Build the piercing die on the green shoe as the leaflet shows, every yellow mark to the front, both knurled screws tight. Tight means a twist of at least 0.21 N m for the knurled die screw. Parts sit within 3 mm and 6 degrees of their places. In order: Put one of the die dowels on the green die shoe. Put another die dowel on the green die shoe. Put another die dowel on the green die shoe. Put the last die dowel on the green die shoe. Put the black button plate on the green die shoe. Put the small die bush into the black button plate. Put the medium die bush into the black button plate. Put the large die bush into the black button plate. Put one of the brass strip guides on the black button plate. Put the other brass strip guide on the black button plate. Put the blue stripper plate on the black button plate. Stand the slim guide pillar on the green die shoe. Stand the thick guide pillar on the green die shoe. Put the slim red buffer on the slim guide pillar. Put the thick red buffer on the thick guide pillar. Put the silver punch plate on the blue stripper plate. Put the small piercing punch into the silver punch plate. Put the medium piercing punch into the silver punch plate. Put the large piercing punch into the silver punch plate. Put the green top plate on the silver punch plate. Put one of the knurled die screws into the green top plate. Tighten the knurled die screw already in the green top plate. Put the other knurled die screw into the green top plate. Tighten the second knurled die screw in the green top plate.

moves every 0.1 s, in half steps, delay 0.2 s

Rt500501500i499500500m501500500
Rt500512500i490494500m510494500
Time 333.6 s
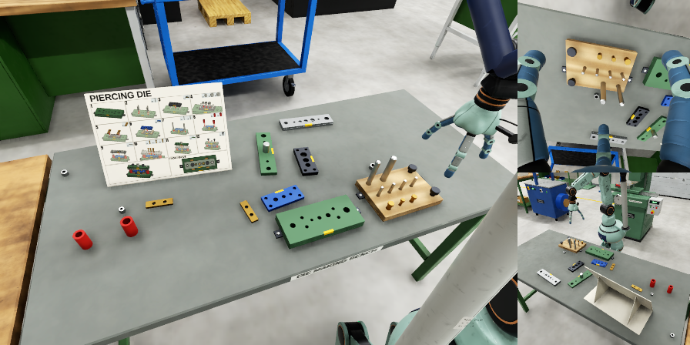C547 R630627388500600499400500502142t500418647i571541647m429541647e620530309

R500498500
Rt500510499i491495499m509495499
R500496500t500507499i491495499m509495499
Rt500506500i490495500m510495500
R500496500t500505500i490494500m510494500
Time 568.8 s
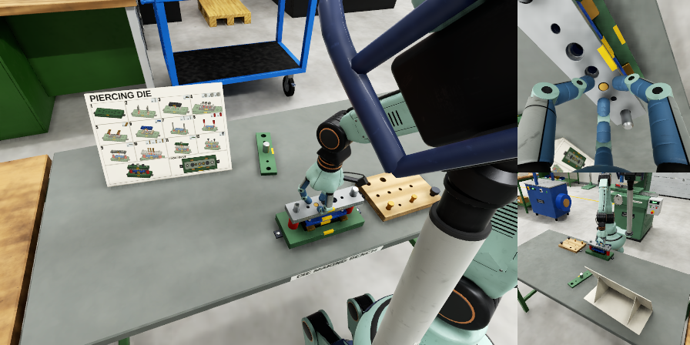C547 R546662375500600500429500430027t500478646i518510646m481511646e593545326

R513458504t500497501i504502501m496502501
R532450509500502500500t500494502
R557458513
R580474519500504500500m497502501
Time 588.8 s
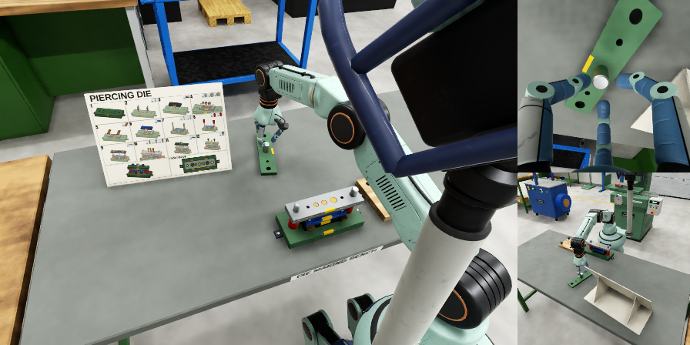C547 R512673454500600500400500491037t500473646i523513647m477513647e557598381

R502544502t500503500i497498500m503498500
R502526500t500504499i494496498m506496498
R500510500t500499501i501501501m499501501
Rt500505499i494497498m506497498
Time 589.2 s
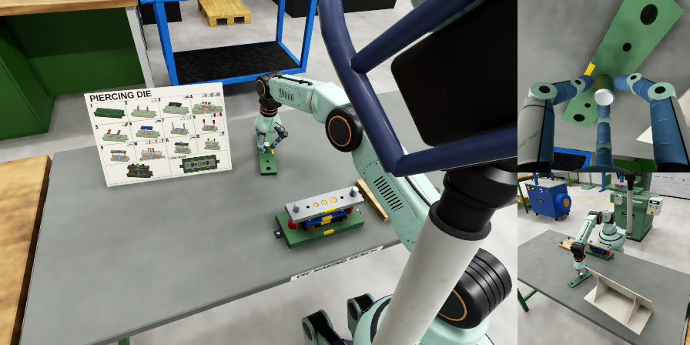C547 R513683455500600499400500492030t500477646i520511646m481511646e557601383

R500500500t500504501i497498501m502499501
Rt500509500i493496501
Rt500499500i501500500m499501500
Rt500504497i493496496m507496496
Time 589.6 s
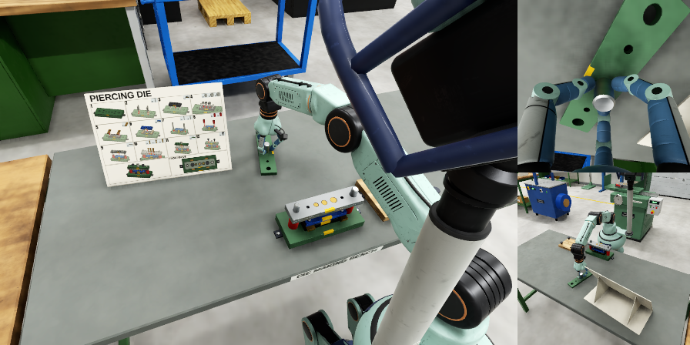C547 R513684455500600500400500492023t500480646i517510646m484509645e557602383

Rt500510494i486491490m515491491
Rt500512494i484491490m516491491
Rm514492492
Rt500508496i488493493m511494494
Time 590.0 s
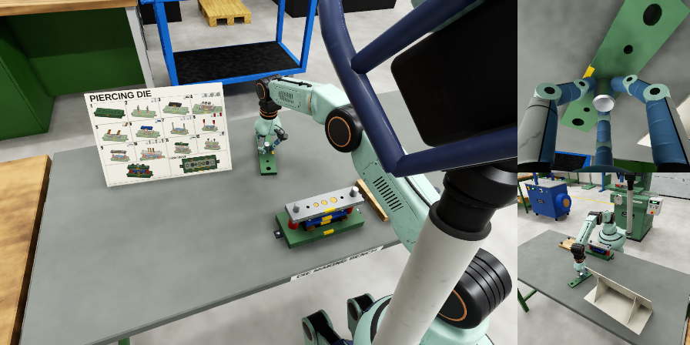C547 R513685455500600500400500492020t500482646i516509646m485509645e557602383

Ri488493494
hold
Rm511494495
hold
hold
hold
R502496502
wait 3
R500484500
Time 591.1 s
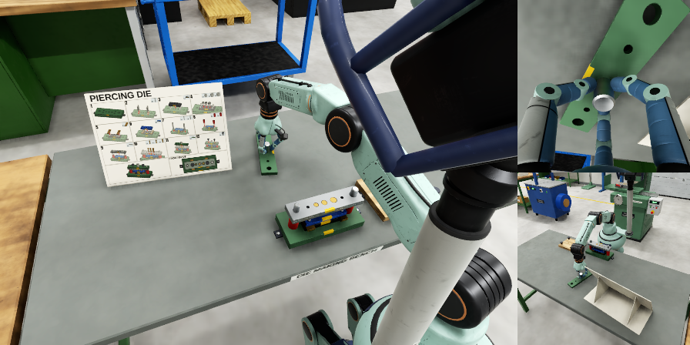C547 R513684455500600500400500492020t500482645i516509646m485509645e557602383

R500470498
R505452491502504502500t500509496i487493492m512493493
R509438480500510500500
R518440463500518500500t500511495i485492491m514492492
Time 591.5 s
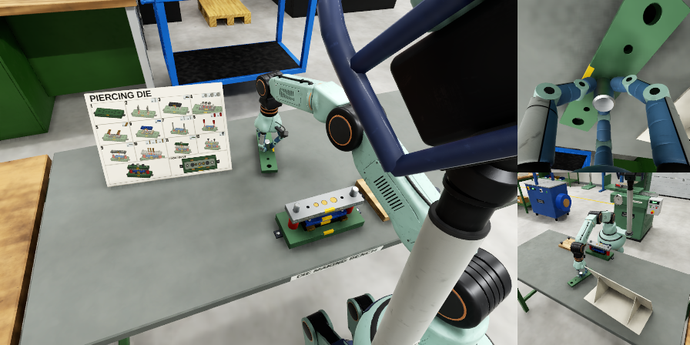C547 R513681455500600500400500492020t500482645i516509646m485509645e557601383

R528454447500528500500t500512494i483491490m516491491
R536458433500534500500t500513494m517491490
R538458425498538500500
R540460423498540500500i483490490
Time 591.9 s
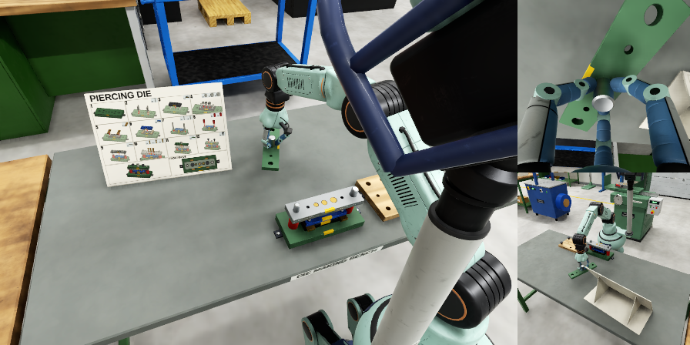C547 R518670446500600501400500509019t500482645i515509645m485508645e561585376

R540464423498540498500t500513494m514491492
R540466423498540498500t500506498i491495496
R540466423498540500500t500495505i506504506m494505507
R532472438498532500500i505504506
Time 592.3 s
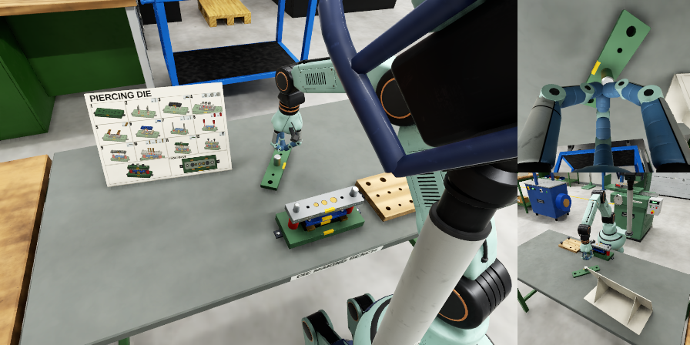C547 R527661429500600501408499538000t500491641i506503640m495502640e569567363

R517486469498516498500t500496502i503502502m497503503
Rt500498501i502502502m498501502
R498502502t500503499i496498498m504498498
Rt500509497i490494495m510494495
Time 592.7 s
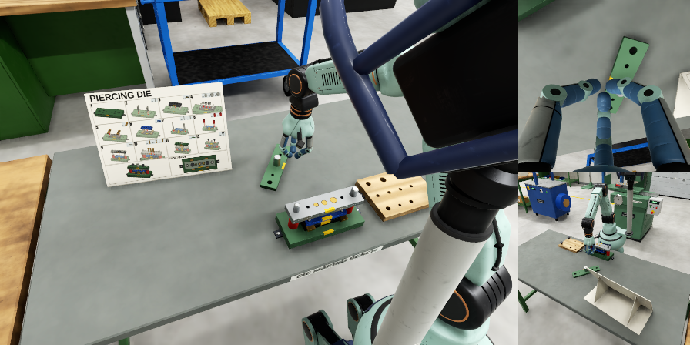C547 R532657419500600501416499555008t500486646i510506645m490506645e576558352

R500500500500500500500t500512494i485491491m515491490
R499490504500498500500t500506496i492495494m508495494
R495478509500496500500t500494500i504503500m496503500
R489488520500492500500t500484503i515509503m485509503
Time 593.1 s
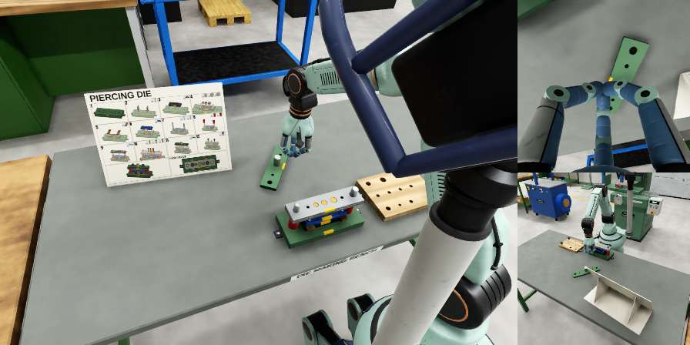C547 R532656419500600501416500554000t500492644i506503643m494503643e576558353

R483512533500486500500t500483503i517510504m483511504
R476536551500480500500i513508503m487508503
R468550564500474500500
R469554560500476500500
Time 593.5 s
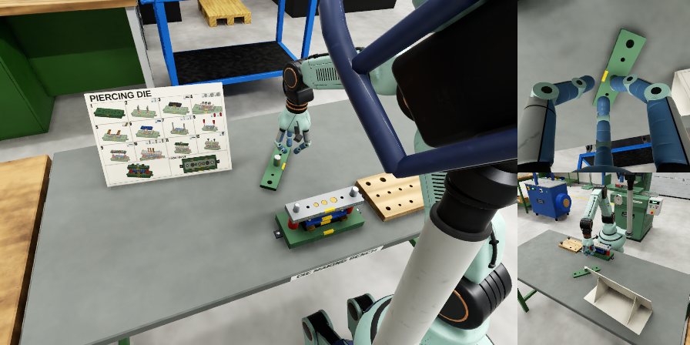C547 R529656425500600500412500547029t500476646i519510646m481511646e574560355

R475554549500480500500
R485550531500486502500
R492546513
R496530503502498500500
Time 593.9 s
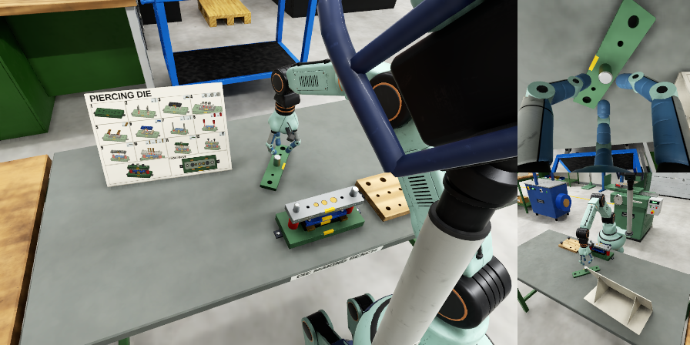C547 R523668436500600499405501532036t500473647i523513646m477513647e567572367

hold
R500502500
hold
hold
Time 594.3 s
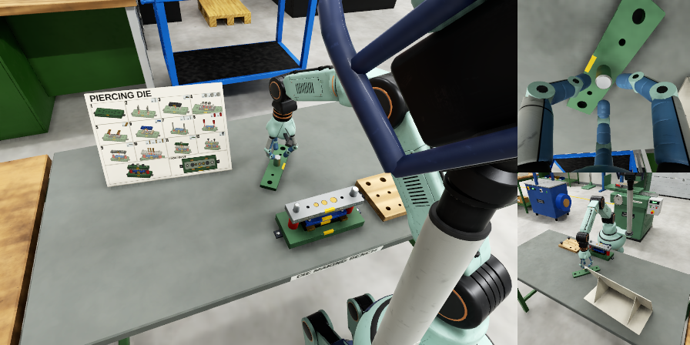C547 R522673437500600500405500530037t500473647i523513646m477513647e565576370

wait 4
R498524500
R498548500t500501500m501500500
R500554500t500505498i493496497m507496497
R502546500t500503500i497499500m503499500
R500526498t500506498i492495497m508495497
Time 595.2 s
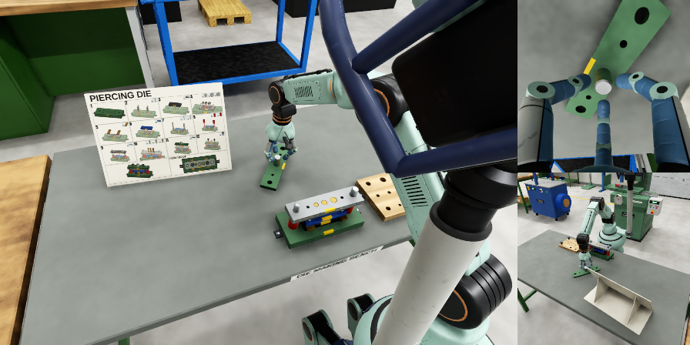C547 R522678437500600500405500530036t500474647i523513646m477513647e564578371

R500506500t500500501i501501501m499501501
R500500500t500505499i494496498m507496498
Rt500509497i489494495m512493495
Rt500515493i482490490m519489489
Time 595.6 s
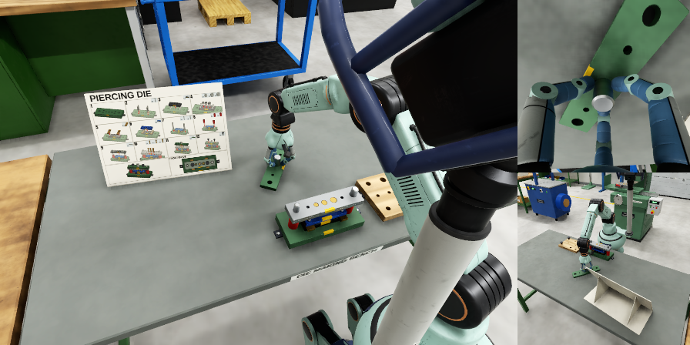C547 R522684437500600500405500530024t500479645i517510645m483510645e563580373

Rt500515492i480489488m520488487
hold
Rt500514493
Ri482489489
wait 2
R500482500
R500468500
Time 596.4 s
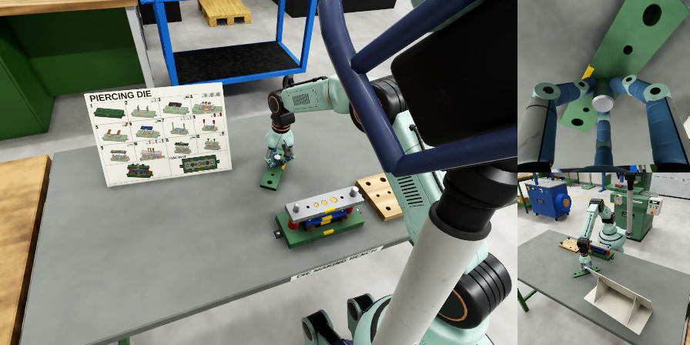C547 R522685437500600500405500530019t500482645i515508644m485509645e563580373

R500470500
R500482500
hold
hold
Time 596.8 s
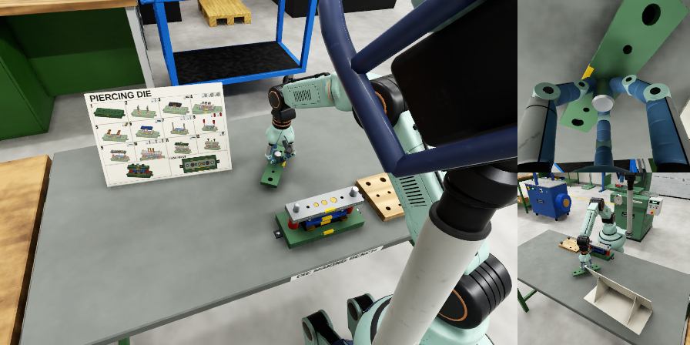C547 R522680437500600500405500530019t500482645i515508644m485509645e564579372

R501478496500502500500
R505458491500506502500
R514444473500512502500
R523442456500520500500
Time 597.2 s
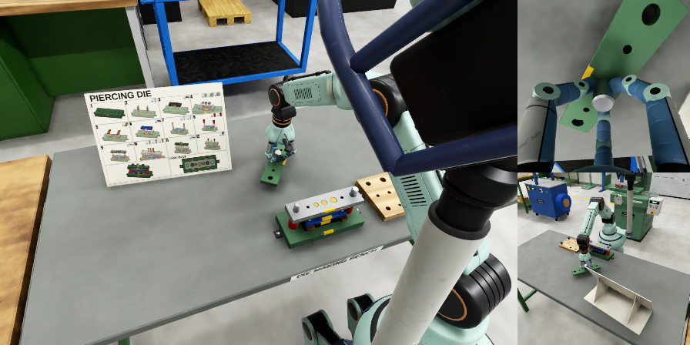C547 R522677437500600500405500531019t500482645i515508644m485509645e564578371

R532446438500530500500
R539450427500536500500
R542450422498538500500
R542450422498538498500
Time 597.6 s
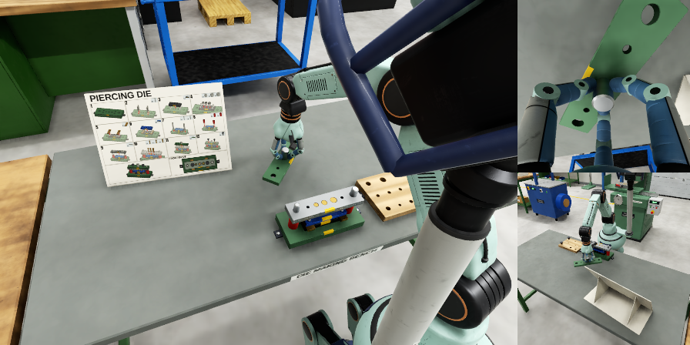C547 R528666426499600501412499548019t500482645i515508644m485509645e570566362

R542450420498538498500
R542450420498538500500i481490488m519489488
R541448418498540500500
R542448420498538500500
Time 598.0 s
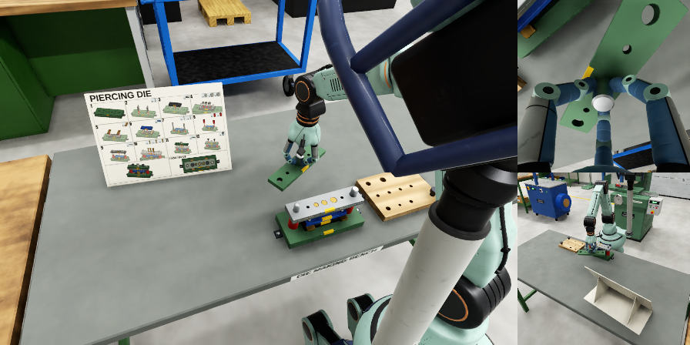C547 R537656409500600501429499571019t500482645i515508644m485509645e579554347

R540450421498538498500
R538456425498536498500
R534472438498532500500
R527492451498524500500
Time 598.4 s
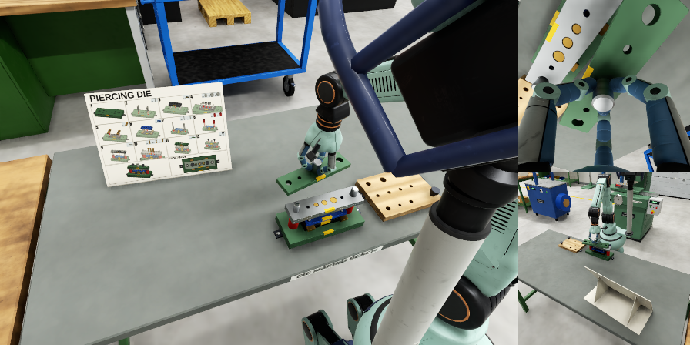C547 R546645392500600501453499588019t500482645i515508644m485509645e591546329

R514516471498514498500
R506532487498506498500
R502524498498502500500
hold
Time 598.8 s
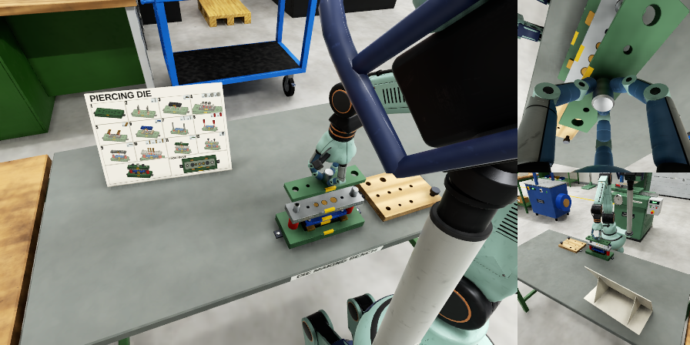C547 R550645383500600501466499594019t500482645i515508644m485508645e597543320

hold
R500496498
R500498498
R506502487
R512506474
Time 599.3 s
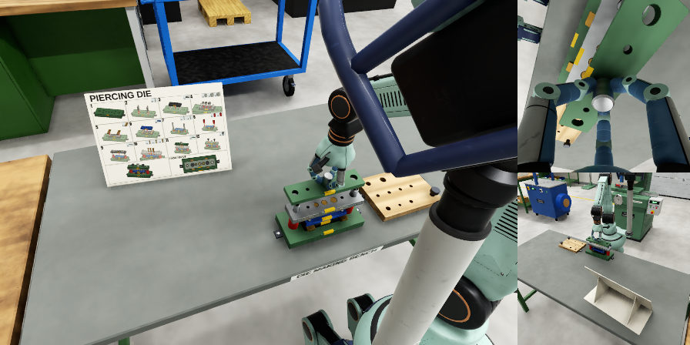C547 R551648382500600500467500594019t500482645i515508644m485509645e596544321

R510508476498500500500
R508510485
R503514495
R502514498
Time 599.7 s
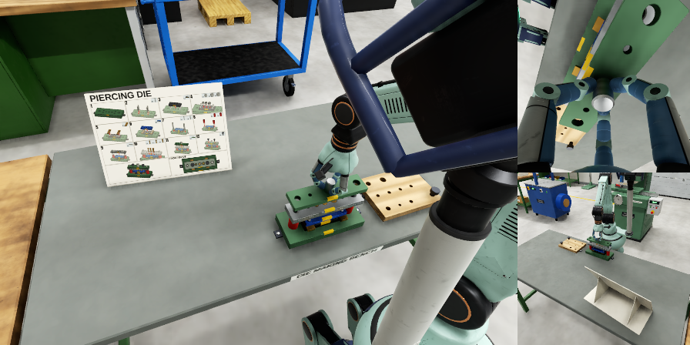C547 R552650378500600500467500594019t500482645i515508644m485509645e598543319

R500518500
R500520500
R500522500
R500520500
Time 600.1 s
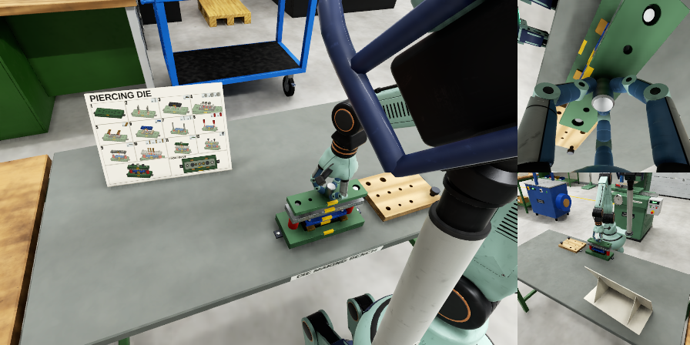C547 R553654378500600499467500594019t500482645i515508644m485509645e597544320

hold
R500500500
hold
hold
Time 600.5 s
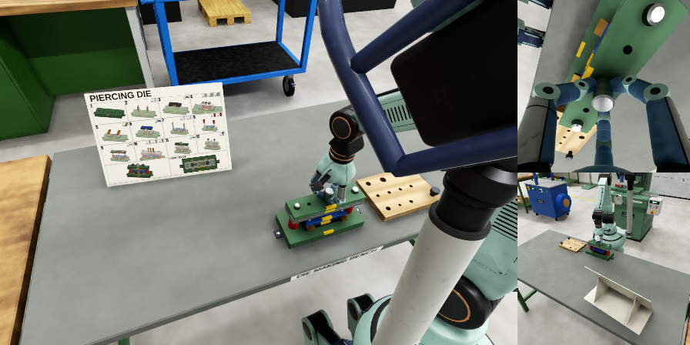C547 R553658378500600499467501594019t500482645i515508644m485509645e596544323

R500500500t500507497i490495495m510494495
Rt500501500i499500500m501500500
Rt500498500i502501500m498501500
Rt500498500i502501500m498501500
R500502500
Rt500499500
hold
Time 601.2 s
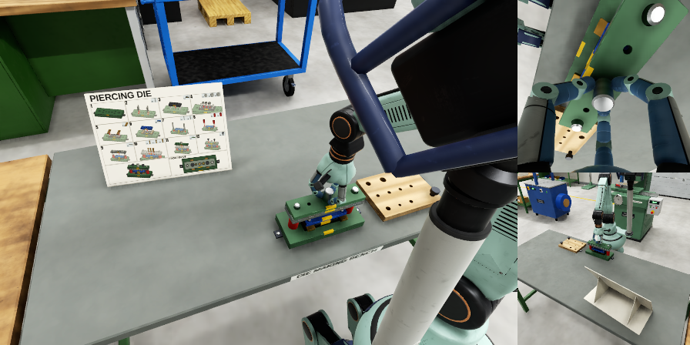C547 R553658378500600499467500594024t500479645i517510645m483510645e596544323

hold
R500488500t500501500
R502468500
R511444504500496500500t500497500i503502500m496502500
R527424514500488498500
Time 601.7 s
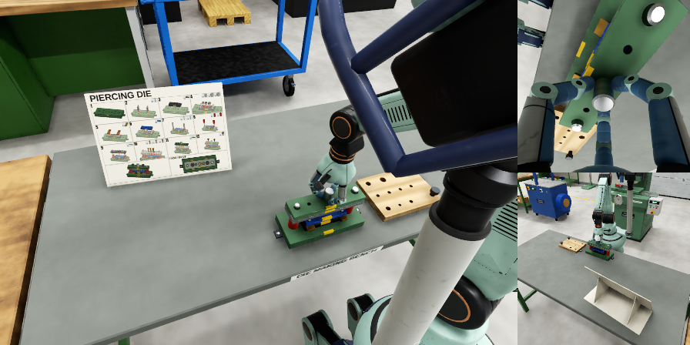C547 R553658378500600499467501594025t500479645i517510645m483510645e596544322

R547426525500480498500i503501500
R569454537500474500500t500497501i503502501m497502501
R586480545502468500500t500497501i503502501m497502501
R593496548502464498500t500497501i503502501
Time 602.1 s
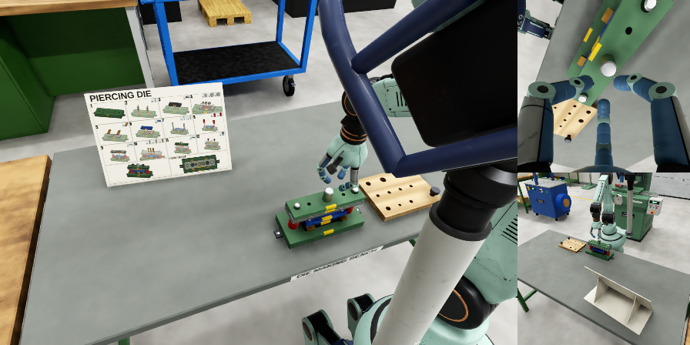C547 R558643380500600499459500591031t500476645i520511645m480512645e600543315

R598504545501464496500m498501501
R600510543501464496500
R601514538502462498500i501501501
R603518536502462498500
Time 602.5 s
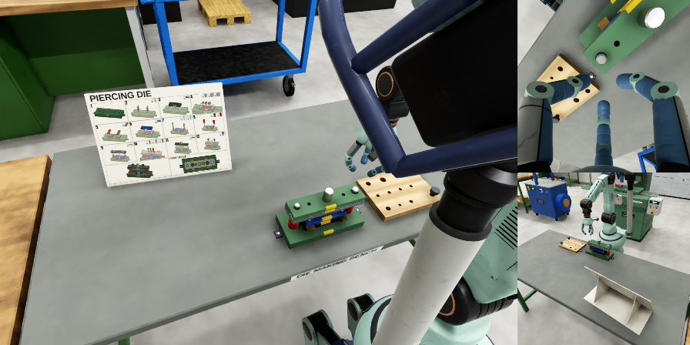C547 R578641390499600500437500578038t500473646i523513646m477513646e597543313

R604522530501462496500
R603526526501462496500
R603528522502464498500
R604532518500464498500
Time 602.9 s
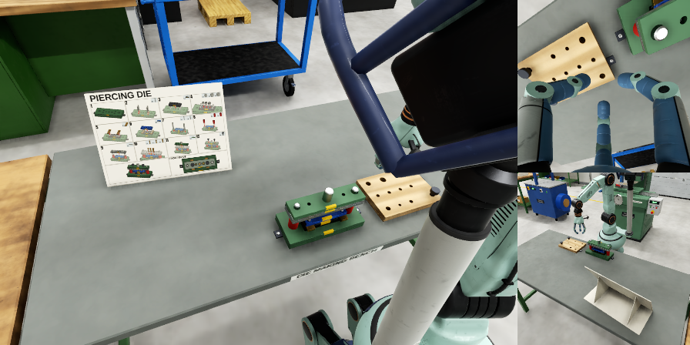C547 R600644397499600500418499557039t500473646i524514647m476514647e594544320

R605536513499464496500
R605538507501464496500
R604540505501464496500
R602542502501466496500
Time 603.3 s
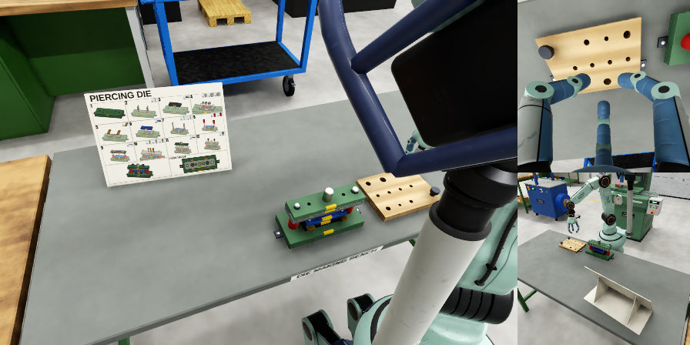C547 R622651401499600500406499533039t500473646i524514647m476514647e596545330

R591548501502470498500
R573554500500476498500
R548556498500484498500
R524554498500492498500
